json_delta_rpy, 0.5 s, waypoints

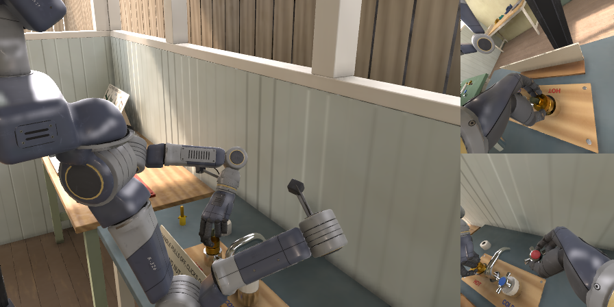R 481 -347 220, 8 71 -70, 99 -11 0, 12, tips 14 28 124, 15 64 125, 6 45 62, -10 43 55, -22 42 51. L 470 -50 93, 0 0 -100, 93 36 0, 32, tips 14 -23 124, 24 -70 125, 6 -70 125, -10 -40 64, -21 -39 58. Base. Camera -197 -841 740, 64 69 -35, 73 -68 0

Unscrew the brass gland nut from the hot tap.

{"right": {"position": {"x": -0.1, "y": -0.2, "z": 0.3}, "grip": 0.00, "thumb": {"thumb_x": 4.7, "thumb_y": 37.0, "thumb_z": -16.0}, "index": {"index_x": 7.6, "index_y": -39.0, "index_z": -22.0}, "middle": {"middle_x": 0.0, "middle_y": 0.0, "middle_z": 0.2}, "ring": {"ring_x": -0.3, "ring_y": -0.5, "ring_z": -0.4}, "little": {"little_x": 0.5, "little_y": 0.0, "little_z": 0.3}}, "left": {"position": {"x": -0.9, "y": 0.5, "z": -1.2}, "rotation": {"roll": -0.1, "pitch": -0.1, "yaw": 40.2}, "grip": 0.07, "thumb": {"thumb_x": 3.8, "thumb_y": -23.9, "thumb_z": -6.3}, "index": {"index_x": -1.6, "index_y": 11.3, "index_z": -2.4}, "middle": {"middle_x": -0.4, "middle_y": 10.5, "middle_z": -3.5}, "ring": {"ring_x": 0.1, "ring_y": 0.1, "ring_z": -5.7}, "little": {"little_x": 0.4, "little_y": -0.4, "little_z": -4.6}}, "base": {"forward": -0.2, "left": 0.2, "turn_left": 0.0}}
